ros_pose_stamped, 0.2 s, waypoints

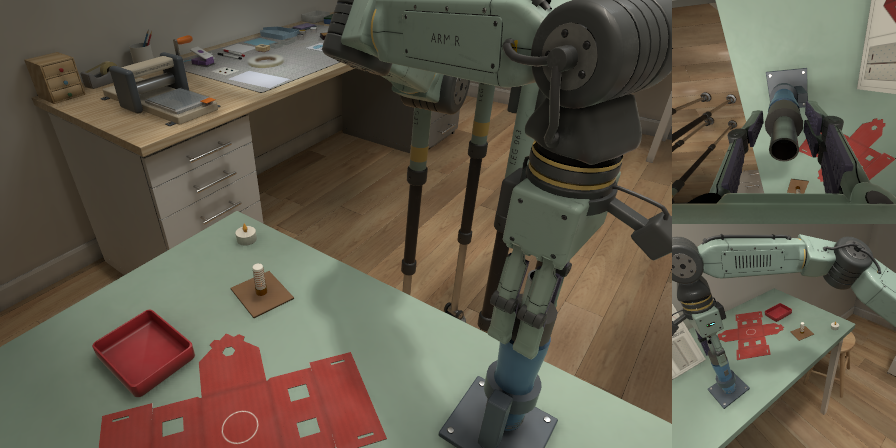R 607 478 178, 0 0 -100, 99 13 0, 53. Base. Camera 951 633 516, -49 -66 -57, -79 61 -3
pose: {position: {x: 0.6067, y: 0.4780, z: 0.1777}, orientation: {x: -0.659, y: -0.752, z: 0.000, w: 0.000}}
gripper: {position: 0.0531}
base: {forward: 0.0000, left: 0.0000, turn_left: 0.000}

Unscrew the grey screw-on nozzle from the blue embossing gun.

pose: {position: {x: 0.6069, y: 0.4780, z: 0.1779}, orientation: {x: -0.658, y: -0.753, z: 0.000, w: 0.000}}
gripper: {position: 0.0075}
base: {forward: -0.0001, left: 0.0001, turn_left: 0.000}
